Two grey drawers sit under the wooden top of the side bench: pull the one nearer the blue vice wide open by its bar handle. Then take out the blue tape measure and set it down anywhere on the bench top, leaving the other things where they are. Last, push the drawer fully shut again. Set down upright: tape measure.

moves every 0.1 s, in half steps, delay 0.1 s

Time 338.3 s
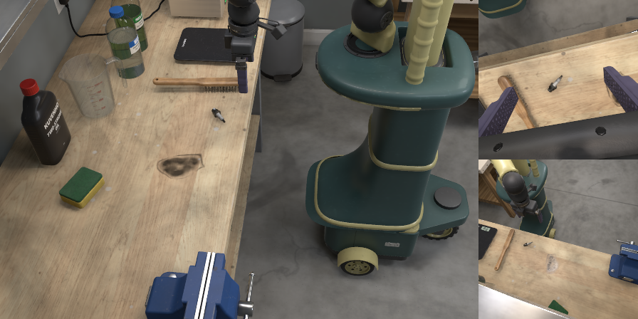C547 R492711513500600500487500401110e550625560

hold
R504512488497502502500
R508530469493508507500
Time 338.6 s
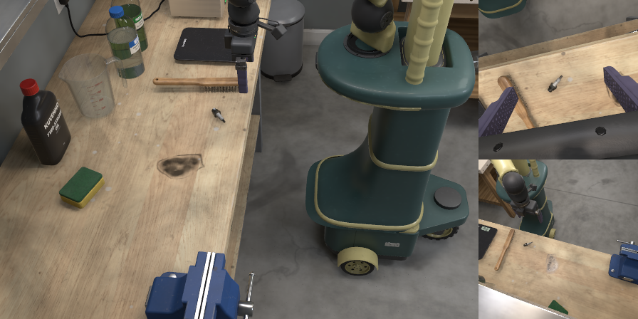C547 R493712512499600499487499401110e550625559

R513550449488514510500
R516566435484516515500
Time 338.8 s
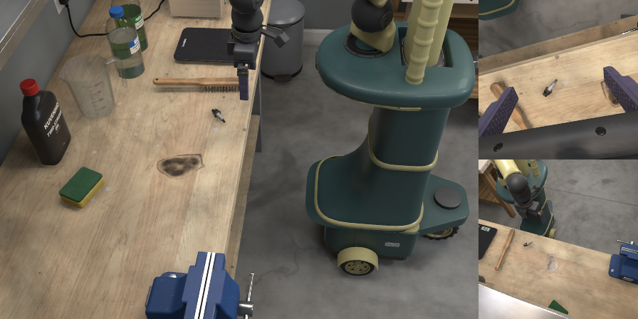C547 R494718506495600494482494402110e550626557

R516572428479518518500
R515572426477520520500
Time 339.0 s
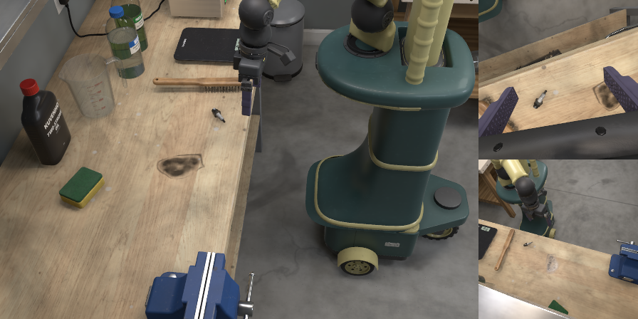C547 R495724500490599490477488403110e550626556

R512566430477522520500
R510564434477522520500
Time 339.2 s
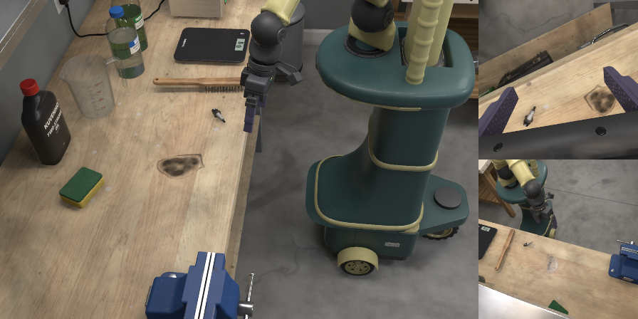C547 R497733491480596481469475408110e550629549

R508560438477522520500
R504556440477522520500
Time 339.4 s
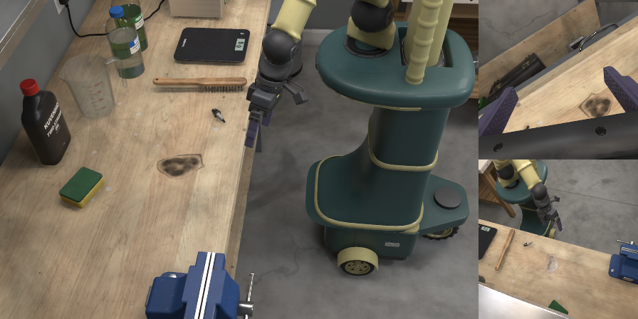C547 R498740484471592475464465414110e552631541

R502552444477522520500
R502550447477522520500
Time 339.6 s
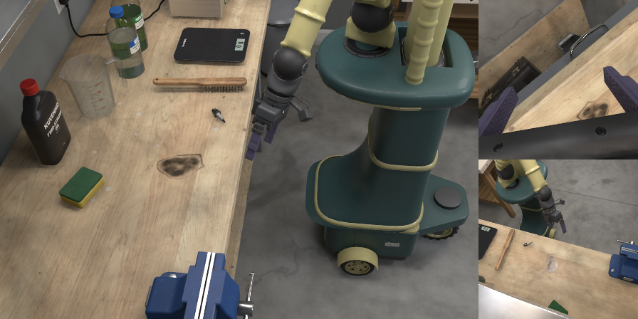C547 R498746477463588470460455420110e557635532

R500534462482516516500
R499512484
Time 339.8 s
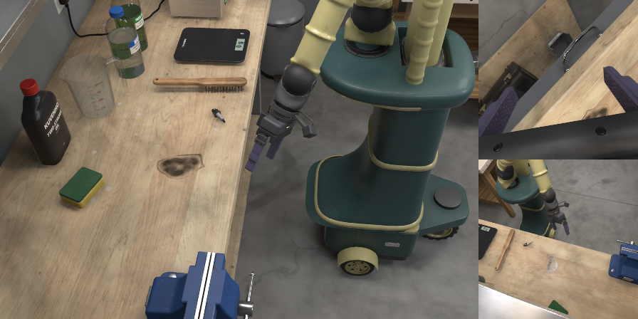C547 R499750473457584467458449425110e560638527

Re501502497
hold
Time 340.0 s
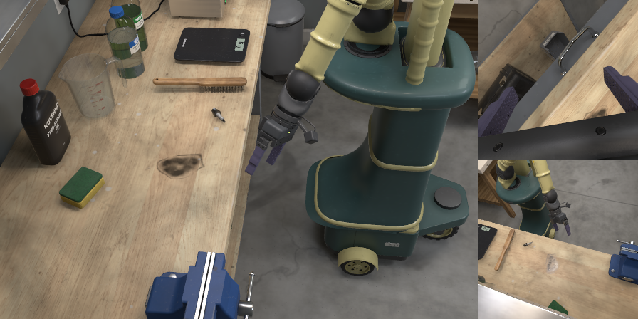C547 R498751473454582466458446427110e563640523

hold
Re492498505
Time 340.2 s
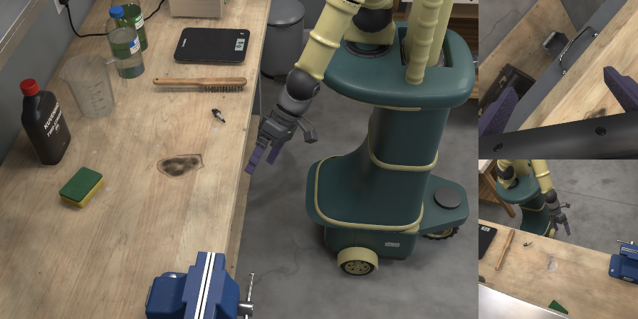C547 R498751473454582466458446427110e562640523

hold
hold
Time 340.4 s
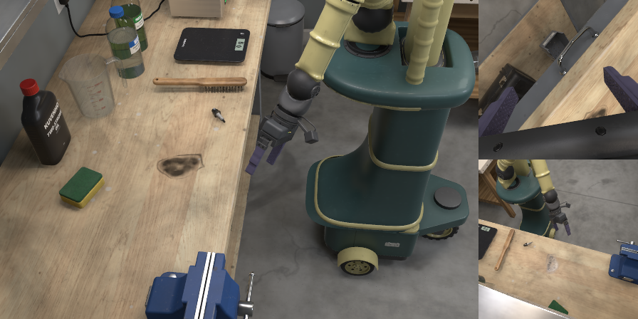C547 R498751473454582466458446427110e561639524

Re490498506
hold
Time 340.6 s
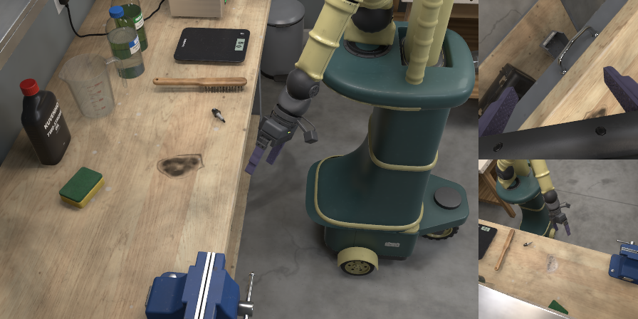C547 R499751472454582466458446427110e561639524

R498506494495504503460e487504501
R500524474488512510460e481520481
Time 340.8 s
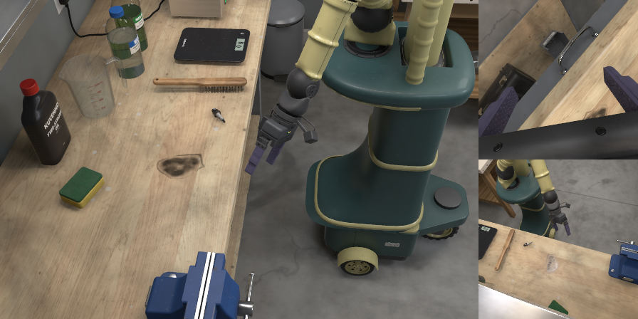C547 R498751472453581465458445428102e559640524

R497538462480518517460e483538459
R496540457477520520470e488550448
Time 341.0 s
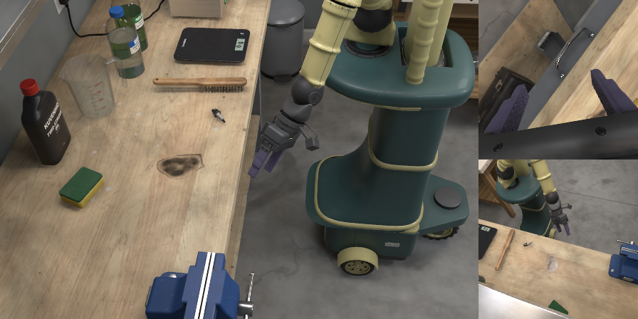C547 R498755468446576463456437435062e557644520

R496538460477522520500e496554446
R494536461477522520500
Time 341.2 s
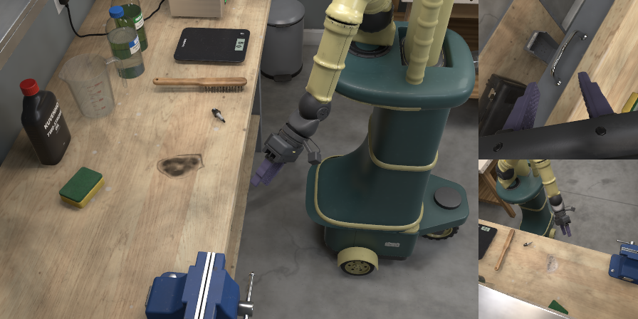C547 R497760463437568462456429445050e557650514

R494534461477520520500
R492532465477522520500
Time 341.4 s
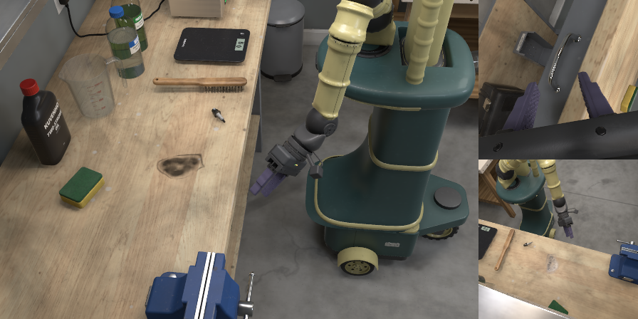C547 R497763460432562462457423452050e557653511

R493530467477522520500
R492530469479520518500
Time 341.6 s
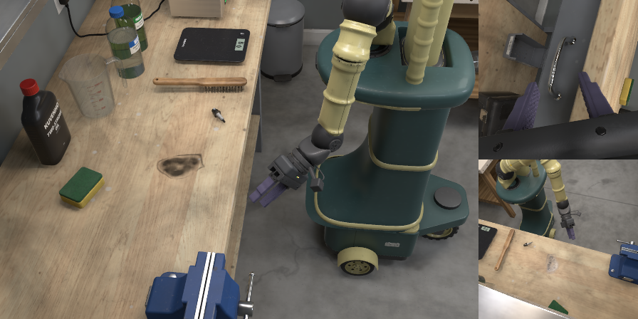C547 R496766456424553463459416463050e558660505

R493528471479520518500
R492528472478522521500
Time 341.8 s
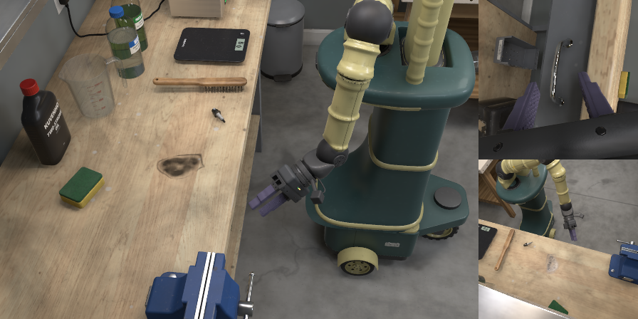C547 R495770453418545465463411473050e560668499

R492526472478522521500
R491524475477520520500
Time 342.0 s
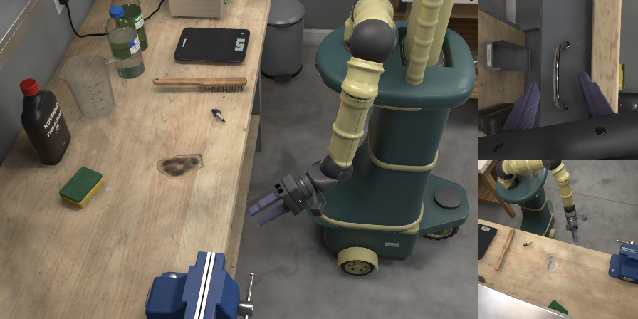C547 R494774449410533470470406487050e563681493

R492522479480518517500
R495518484485516514500
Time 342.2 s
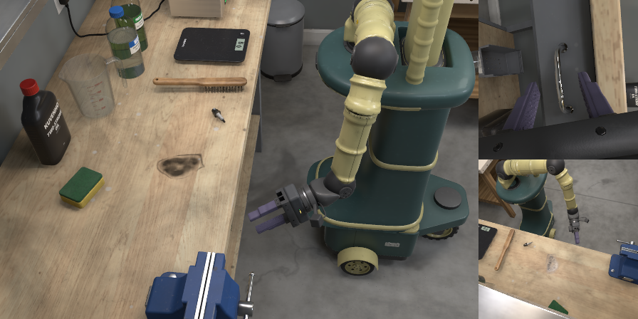C547 R493776447406525475475403497050e564690490

R498512489489510509500
R500506496493504504500
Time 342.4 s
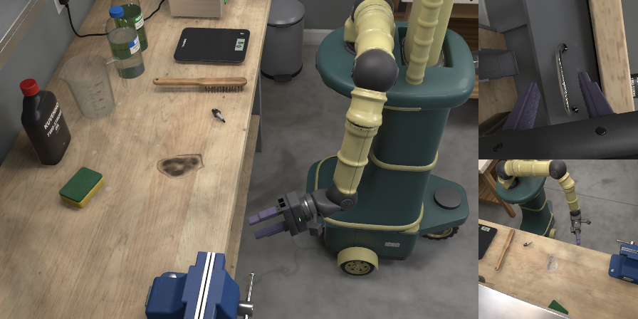C547 R493778445405520478479402502050e565695488

hold
hold
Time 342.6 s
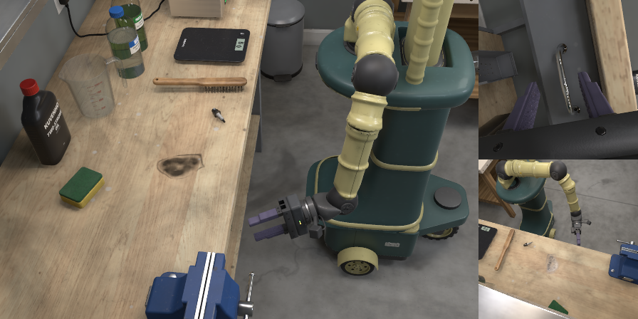C547 R492778445404519478479402503050e565695488

R500498500
hold
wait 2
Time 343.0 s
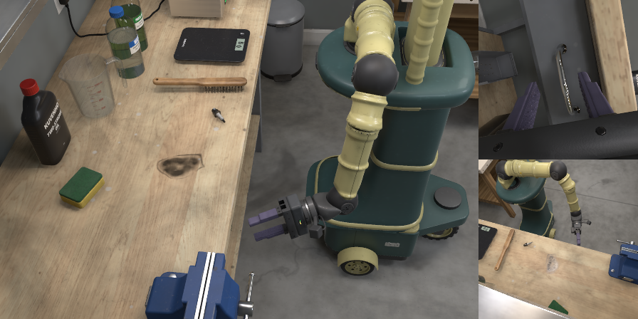C547 R492778445404519478479402503050e565695488

R500498500
hold
hold
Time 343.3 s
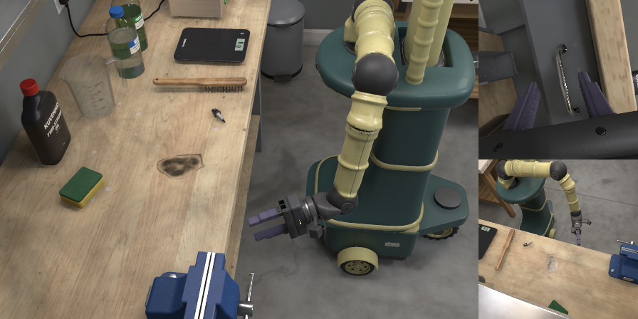C547 R492778445404519478479402503050e565695488

R475504506500500500490
R452508510e478512502
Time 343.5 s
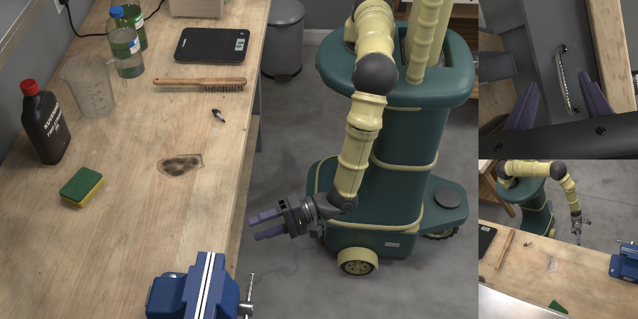C547 R492778445404520478479402503050e565695488

R438512514
R438510514
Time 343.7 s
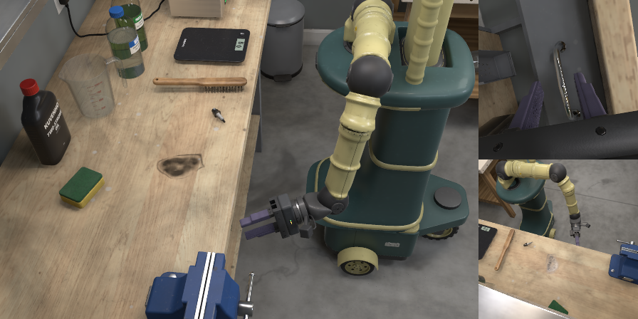C547 R484779447404519478479402503040e560697489

R442510513
R453510511
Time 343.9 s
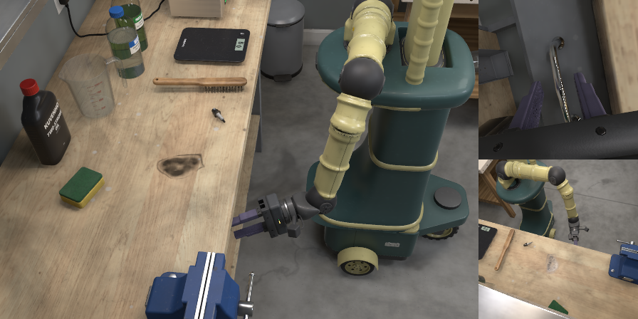C547 R477781449404519478479402503040e556699490

R472506508
hold
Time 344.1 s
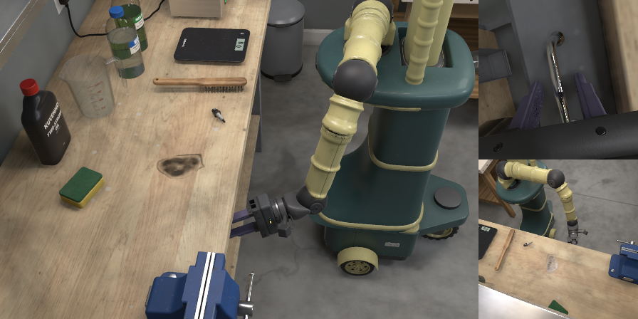C547 R473782449404520478479402503040e554700490

R500498500
R502498499500500500460
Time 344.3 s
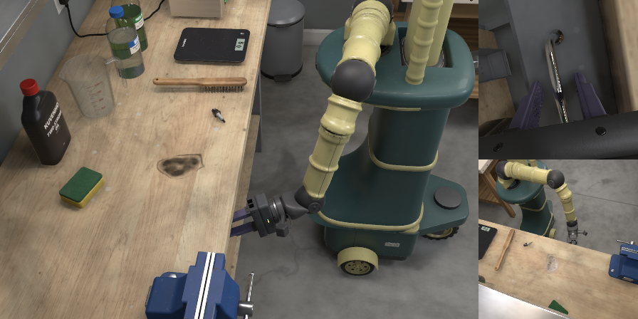C547 R473781450404519478479402503040e553700490

hold
hold
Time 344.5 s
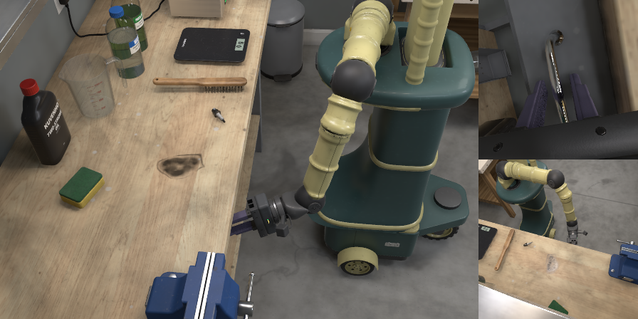C547 R473781449404519478479402503011e554700490

hold
R504500500
R528500496
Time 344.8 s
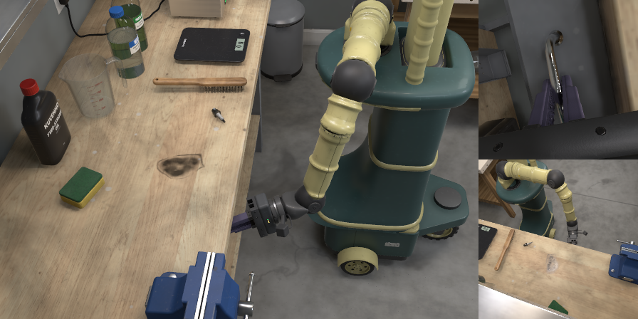C547 R473781449404519478479402503011e554700490

R560500493
R594500487e558490487
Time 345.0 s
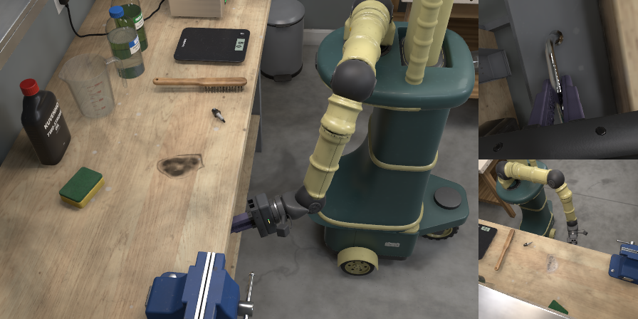C547 R476781449404519478480402503011e556699490

R616500485e571492485
R619500486e572488490
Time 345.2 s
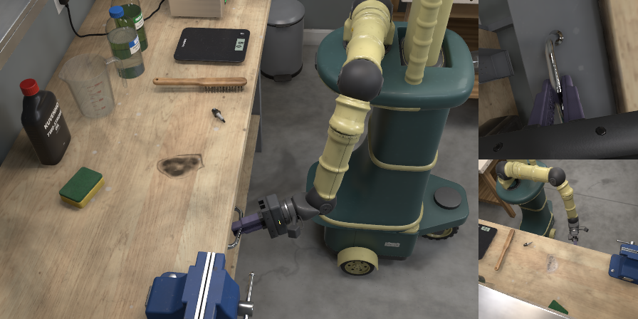C547 R483781448404519478480402503011e560699489

R615500486
R612500485
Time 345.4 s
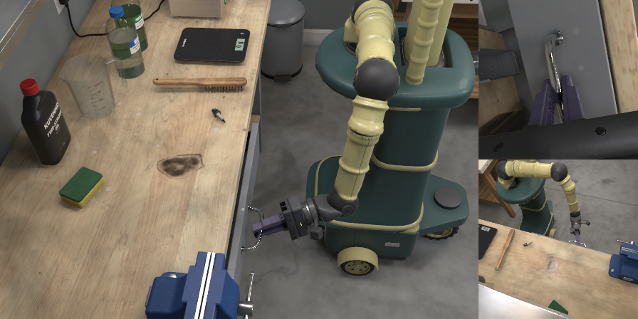C547 R496781446404519478480402503011e568698487

R612500485
R610500487500498500500
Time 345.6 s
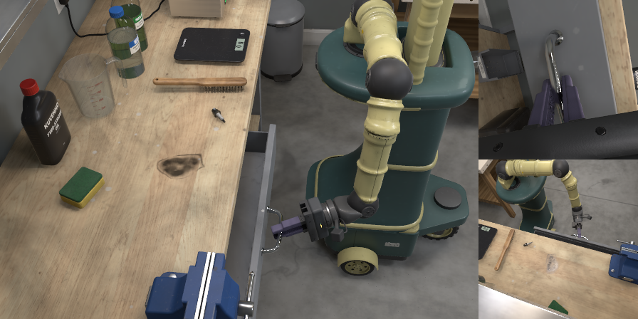C547 R511781444404519479480402503011e577697487

R610500487
R610500487e538506500
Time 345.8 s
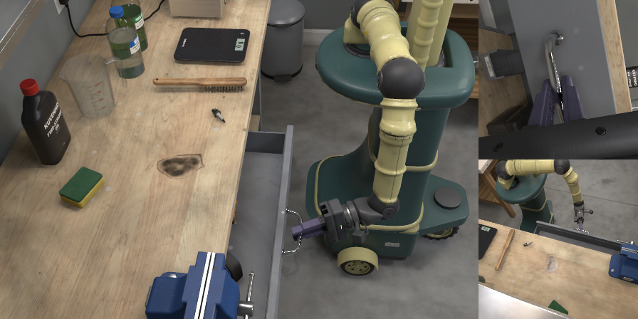C547 R523781443404519479480402503011e584698487

R613500487e518512498
R610500487e516514499
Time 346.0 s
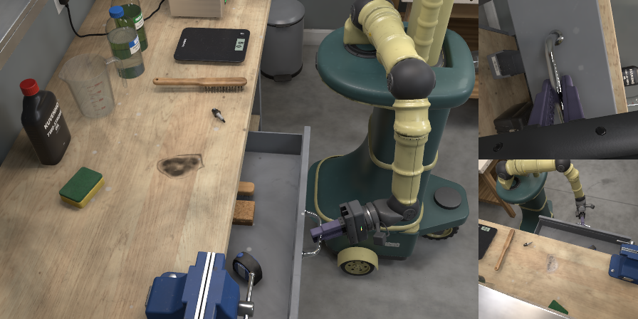C547 R535781441404519479480402503011e586699486

R604500488e521520499
R593500490e533520500
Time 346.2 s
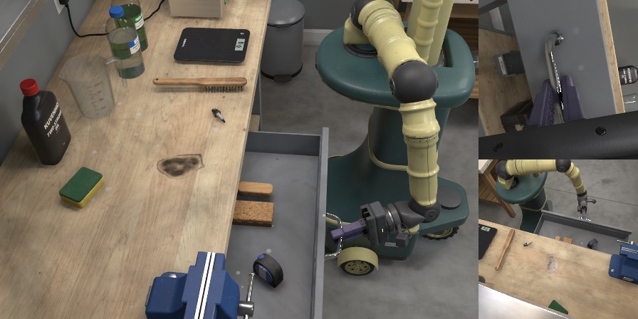C547 R547781440404519479480402503011e588701486

R580500492
R567500493e527516502
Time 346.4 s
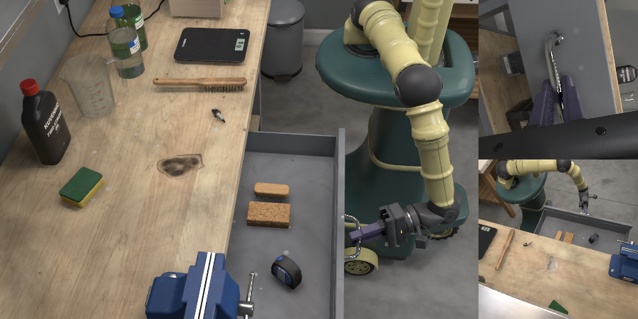C547 R557781438404519479480402503011e593703486

R556500495e512518500
R546500497e502518499
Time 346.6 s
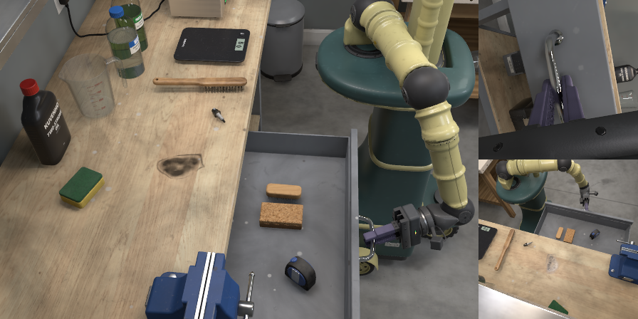C547 R564781437404519479480402503011e594706486

R537500498e494516499
R521500499
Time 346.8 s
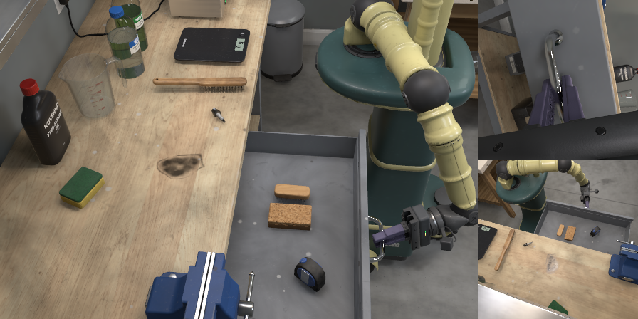C547 R568781437404519479480402503011e594708486

R508500502500498500534
hold
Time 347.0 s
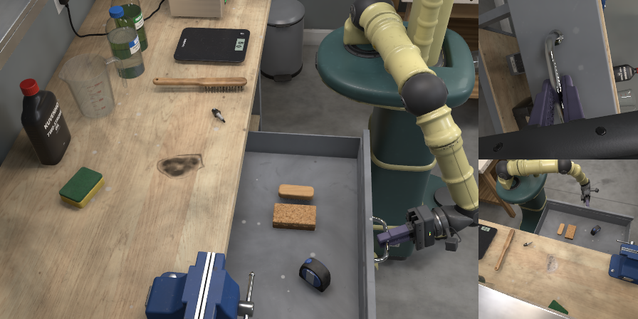C547 R569781437404519479480402503012e594708486

hold
hold
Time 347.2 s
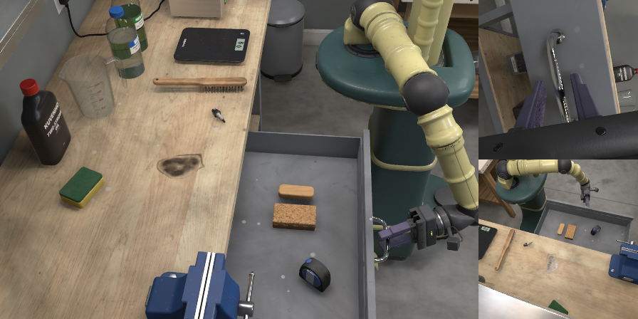C547 R570781437404519478480402503045e594708486

hold
R499500498
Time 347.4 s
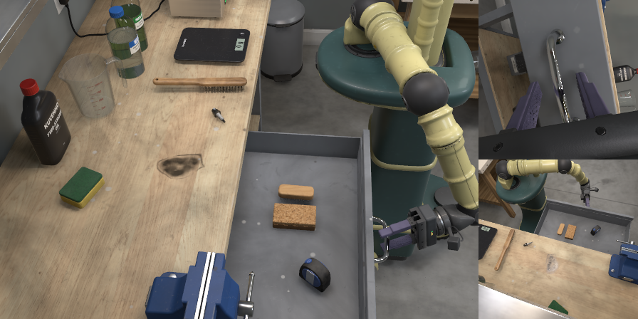C547 R570781437404519478480402503045e594708486

hold
hold
hold
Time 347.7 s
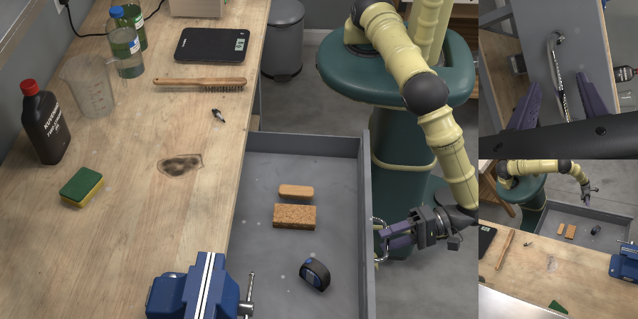C547 R570781437404519478480402503045e594708486

R526494507e497506499
R550482511499500498540e506498501
